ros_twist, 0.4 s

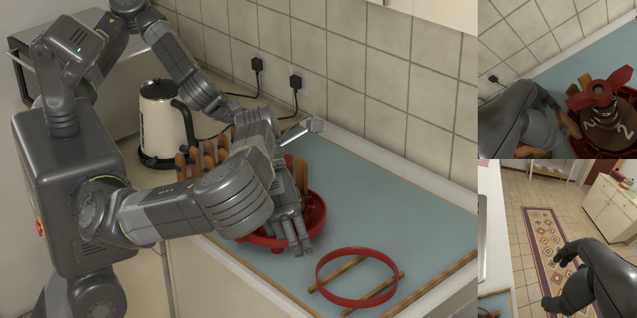R 329 -343 276, 26 -11 -96, -39 -92 0, 59, tips 15 10 125, 23 84 125, 6 83 126, -10 40 66, -22 39 59. L 429 98 193, 7 -16 -99, -96 -29 -2, 14, tips 15 -28 124, 16 -67 126, 7 -45 63, -10 -43 56, -22 -42 51. Base. Camera -188 -1380 1186, 31 79 -53, 91 -40 -7

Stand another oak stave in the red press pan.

right_twist: {linear: {x: 0.000, y: 0.000, z: 0.000}, angular: {x: 0.00, y: 0.00, z: 0.00}}
right_gripper: {position: 0.058}
right_thumb: {thumb_x: 0.000, thumb_y: 0.000, thumb_z: 0.000}
right_index: {index_x: 0.000, index_y: 0.000, index_z: 0.000}
right_middle: {middle_x: 0.000, middle_y: 0.000, middle_z: 0.000}
right_ring: {ring_x: 0.000, ring_y: 0.000, ring_z: 0.000}
right_little: {little_x: 0.000, little_y: 0.000, little_z: 0.000}
left_twist: {linear: {x: 0.001, y: 0.000, z: -0.061}, angular: {x: 0.00, y: 0.00, z: 0.00}}
left_gripper: {position: 0.000}
left_thumb: {thumb_x: 0.000, thumb_y: 0.000, thumb_z: 0.000}
left_index: {index_x: 0.000, index_y: 0.000, index_z: 0.000}
left_middle: {middle_x: 0.000, middle_y: 0.000, middle_z: 0.000}
left_ring: {ring_x: 0.000, ring_y: 0.000, ring_z: 0.000}
left_little: {little_x: 0.000, little_y: 0.000, little_z: 0.000}
cmd_vel: {linear: {x: 0.000, y: 0.000}, angular: {z: 0.000}}
